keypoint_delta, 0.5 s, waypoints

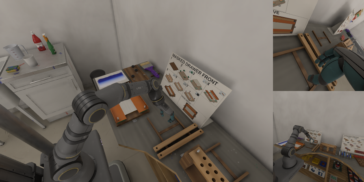R 136 602 384, 1 100 1, 73 0 -68, 34, tips 13 16 105, 18 63 105, 4 63 105. Base. Camera 703, -4 71 71, 100 5 0

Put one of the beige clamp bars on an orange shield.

R557530429511499514484500483t500500500i500500500m500500500 B500500500
